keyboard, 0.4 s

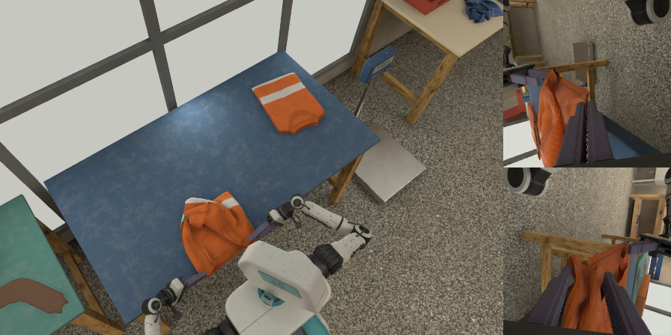R 54 1664 573, -73 47 -50, -42 -88 -22, 46. L -162 1662 411, 67 47 58, -32 88 -35, 3. Base. Camera 1684, 2 87 49, 100 -3 0

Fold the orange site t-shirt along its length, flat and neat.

R> d13 r2 w8 x1 L> x2
